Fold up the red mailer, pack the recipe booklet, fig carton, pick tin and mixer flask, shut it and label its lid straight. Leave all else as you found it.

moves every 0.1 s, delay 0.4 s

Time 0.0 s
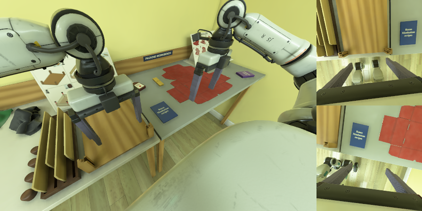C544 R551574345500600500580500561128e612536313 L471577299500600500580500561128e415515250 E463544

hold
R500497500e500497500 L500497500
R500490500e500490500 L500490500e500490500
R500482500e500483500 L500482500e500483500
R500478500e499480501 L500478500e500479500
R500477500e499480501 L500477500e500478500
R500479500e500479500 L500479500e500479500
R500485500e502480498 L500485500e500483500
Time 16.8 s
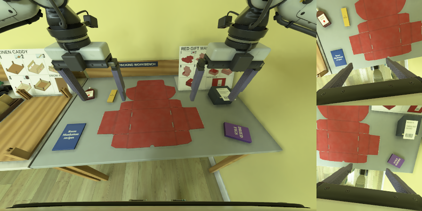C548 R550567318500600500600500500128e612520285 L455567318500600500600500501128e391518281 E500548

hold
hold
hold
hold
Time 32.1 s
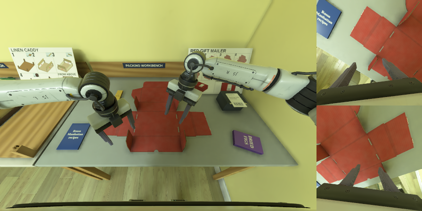C548 R519607327479597485576506435070e596543296 L463611305500600500569500573100e391538283 E500548

R481503509494516507500 L502500499500482500500
R479504509495516508500 L502501499500482500500
R478506509495516508500 L502503499500483500500
R475509508495516508500 L504508499500483500500
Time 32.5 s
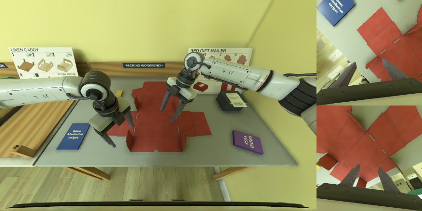C548 R511607331466592483556505417070e594546297 L464610304500600500546500589100e391538284 E500548

R471513507495516509500 L506515499500484500500
R466519505497515510500 L508526500500486500500
R461524503498515511500 L508531500500489500500e508513505
R459526503499514512500 L505521500501494500500
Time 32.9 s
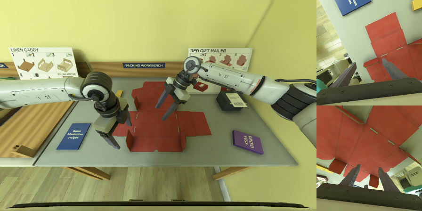C548 R502609335451586485533502406070e592552296 L464611304500600500520500598100e392540284 E500548

R461525503499513512500 L502507500
R476516501499509507500
hold
R500500500501500501500
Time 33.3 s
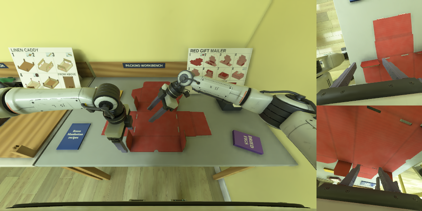C548 R486619337436577494510500401070e588562295 L468623303500600500501500600100e396545286 E500548

hold
hold
R496507501 L500506501
R492515502500501499500 L499512503499500500500
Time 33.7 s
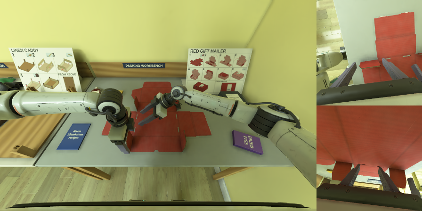C548 R478624337429571500500500400070e586567294 L468623304500600500501500600100e396545287 E500548

R492517501 L499514503
R496514501 L500513502
R498513500 L500507501
R498517499 L500501502
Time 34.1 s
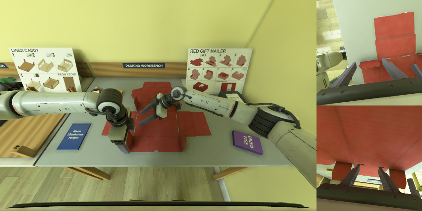C548 R476627337429571500500500400070e583569294 L468625304500600500501500600100e396547287 E500548

R498518499 L500497506
L500492510
R505518498 L500488510
L500486509
